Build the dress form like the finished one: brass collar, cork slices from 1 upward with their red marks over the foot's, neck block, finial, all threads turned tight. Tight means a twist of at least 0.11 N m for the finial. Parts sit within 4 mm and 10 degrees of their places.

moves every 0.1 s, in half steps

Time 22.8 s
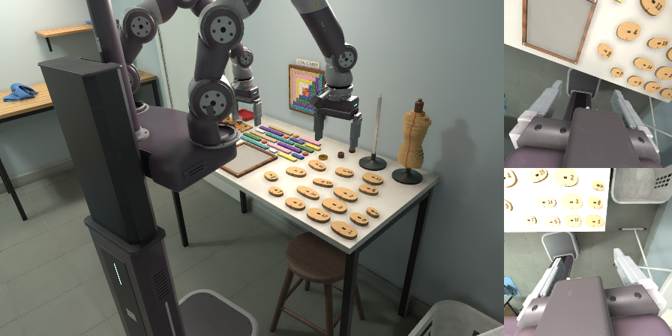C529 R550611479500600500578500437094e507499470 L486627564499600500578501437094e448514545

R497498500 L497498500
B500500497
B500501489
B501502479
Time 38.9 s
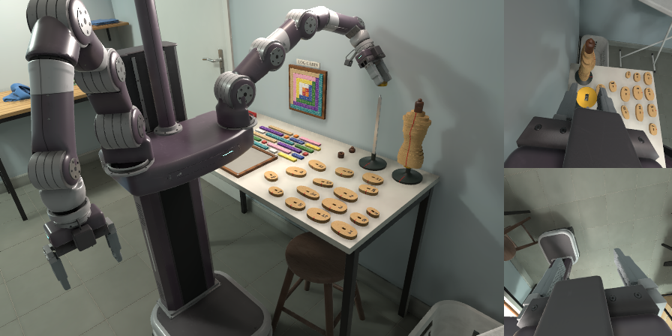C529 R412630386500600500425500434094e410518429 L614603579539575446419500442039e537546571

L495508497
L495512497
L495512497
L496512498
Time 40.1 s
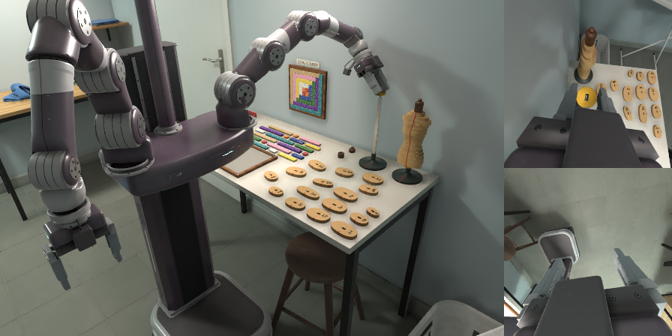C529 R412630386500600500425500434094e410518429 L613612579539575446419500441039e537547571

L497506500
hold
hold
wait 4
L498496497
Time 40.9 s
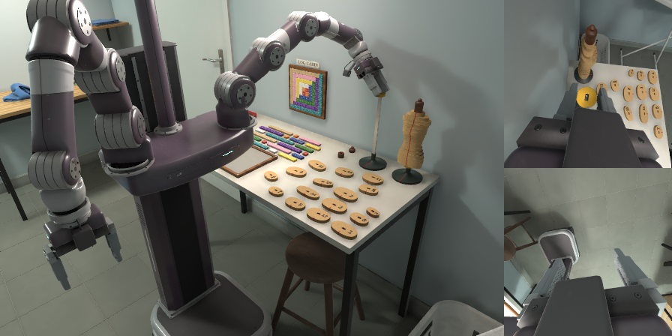C529 R412630386500600500425500434094e410518429 L613613579539575446419500441039e537548571

hold
L497496500
hold
L497498500
L497504500
L497508500
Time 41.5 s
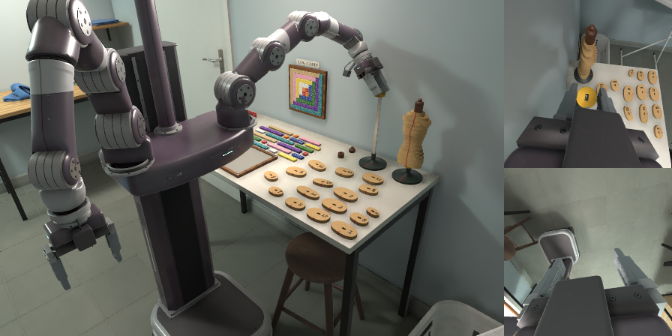C529 R412630386500600500425500434094e410518429 L613614579539575446419500441039e538548571

L499508498
L499506498
hold
L497500500
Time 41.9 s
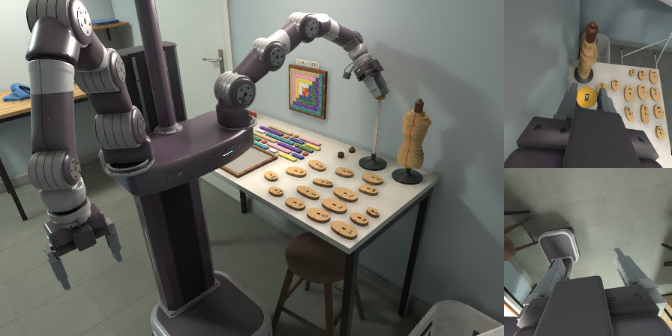C529 R412630386500600500425500434094e410518429 L613615579539575446419500441039e538549571

hold
hold
L496524501
L496552501
L498584501
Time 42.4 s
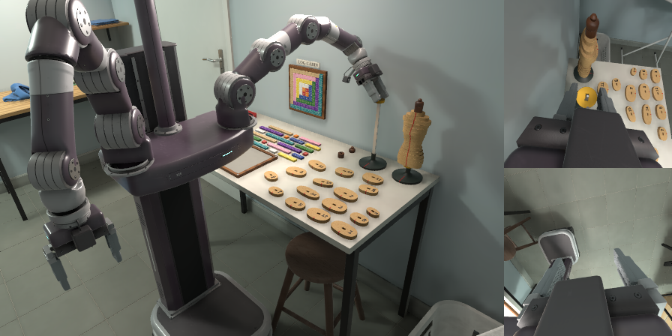C529 R412630386500600500425500434094e410518429 L613621578539574446419500441039e539551572

L498602501
L498614501
L497616502
L497618502
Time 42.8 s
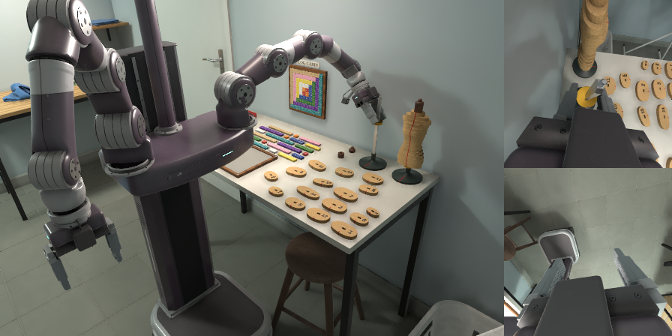C529 R412630386500600500425500434094e410518429 L613644578539574445419499441039e543565575

L497614502
L497604502
L497590502
L500566503
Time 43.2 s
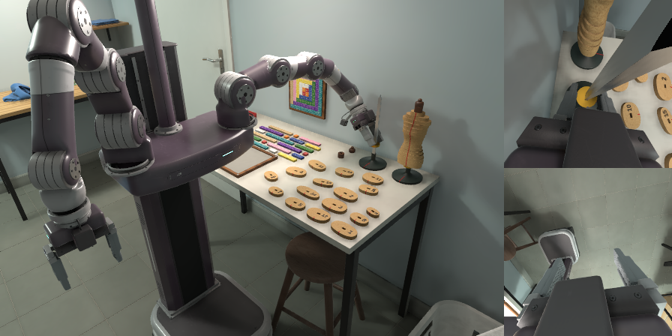C529 R412630386500600500425500434094e410518429 L613667578539574445419499441039e545584576

L500540503
L497520502
L497510502
hold
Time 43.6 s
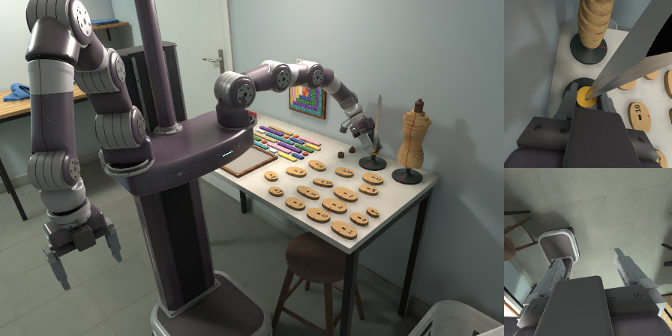C529 R412630386500600500425500434094e410518429 L613674578539574446419500441039e545590576

hold
hold
L497498500
hold
hold
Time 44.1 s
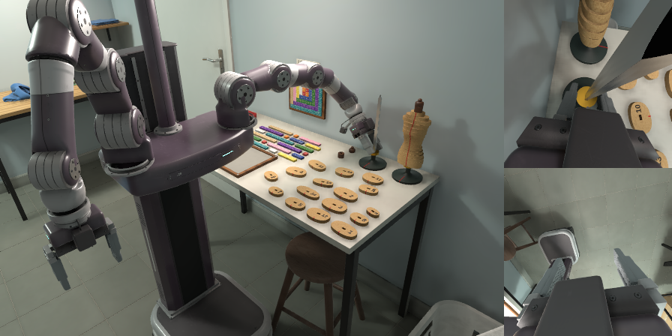C529 R412630386500600500425500434094e410518429 L613674578539574446419500441039e545590576

hold
L498498501500500500510
hold
hold
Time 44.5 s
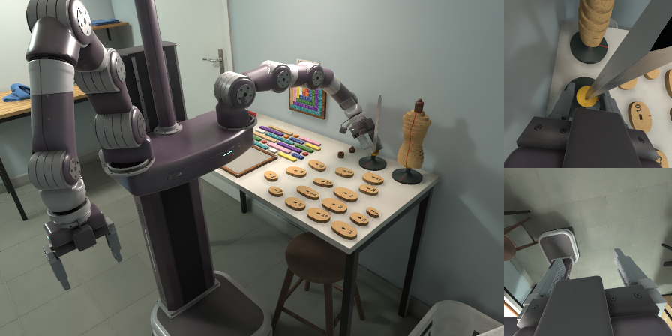C529 R412630386500600500425500434094e410518429 L613674579539574446419499441049e545591576

hold
L495490504
L487474516
L473456527497498500500
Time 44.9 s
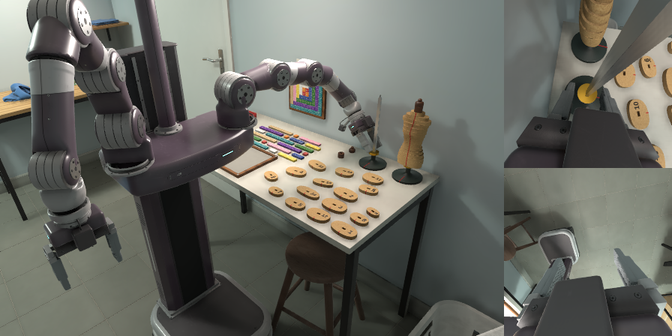C529 R412630386500600500425500434094e410518429 L611671581539574446419500441049e544588577

L453440534493490501500
L437440520484480502512
L427460479475468504500
L427480438469464506500
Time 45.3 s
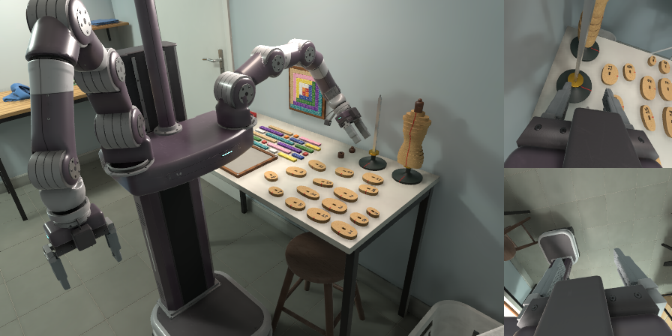C529 R411630386500600500425500434094e410518429 L598661580548567444431490428061e538571581

L436494410471468508500
L448500396476476509500
L455502385480482511500
L457504378483486511500
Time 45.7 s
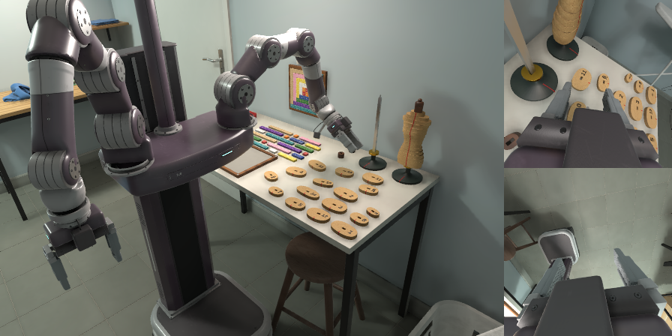C529 R412630386500600500425500434094e410518429 L588661558555561443446473420061e536561576

L457508376486490508500
L456510377489494509500
L455512375495498509500
L456514377501502507500
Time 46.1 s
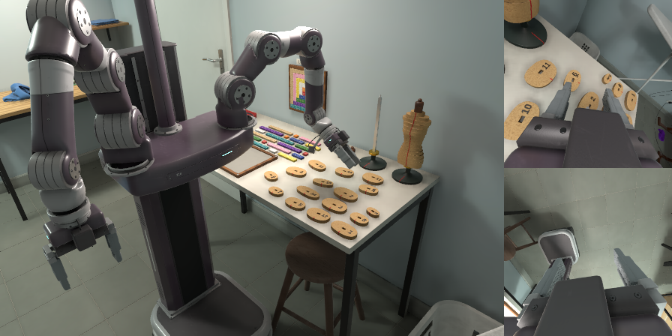C529 R412630386500600500425500434094e410518429 L580663531553562442452466419061e540559563

L456516377507508505500
L454518378510512503500
L454518378516518500500
L456518380519524495500
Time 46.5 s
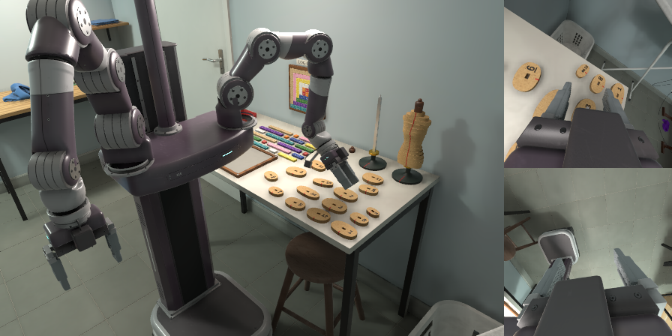C529 R412630386500600500425500434094e410518429 L571667505547568444444473421061e544558542

L453520379523528490500
L455520385524530486500
L462518400522530485500
L471516421517524486500
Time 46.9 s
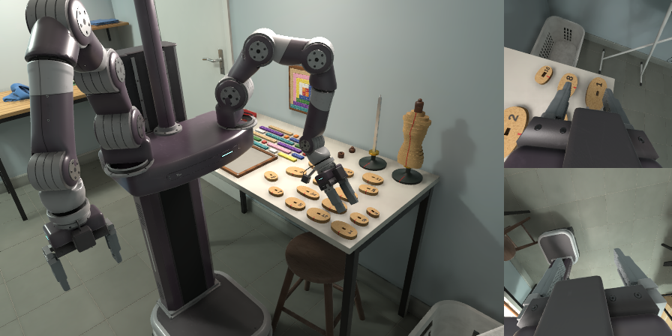C529 R412630385500600500425500434094e410518429 L564671485542573446429490430061e542560516

L478514446513518490500
L487508467507512492500
L491504479502508496500
L494502487502504499500
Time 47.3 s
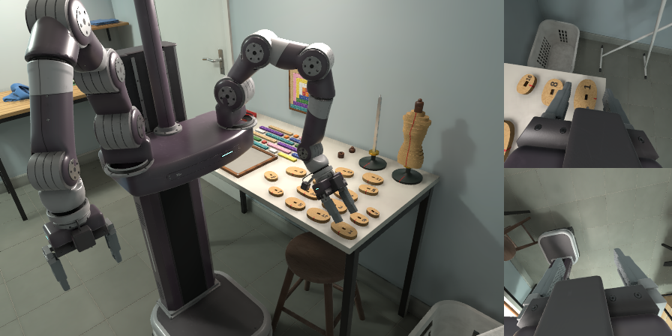C529 R411630386500600500425500434094e410518429 L561674475541574447422499438061e539561506

L497500492502502499500
L498500497502502499500
hold
hold
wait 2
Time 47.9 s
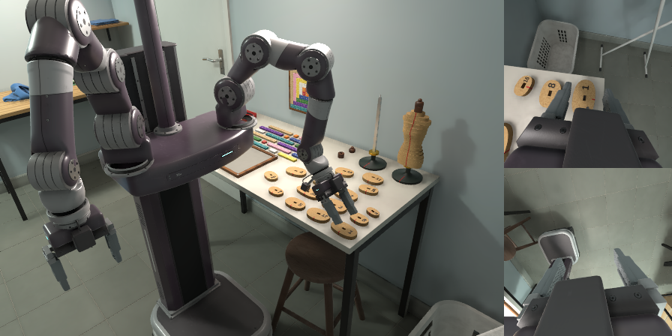C529 R411630386500600500425500434094e410518429 L560674474541575447421500438061e539562504

hold
L501500502
L501500504
hold
hold
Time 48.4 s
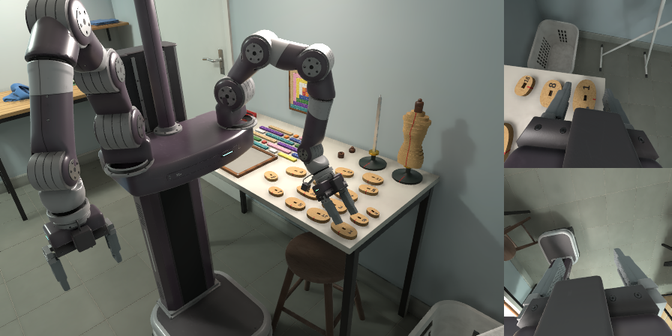C529 R412630386500600500425500434094e410518429 L561674475541575447421500438061e539562505

hold
L500516503
L501532502500502500500
L500538503
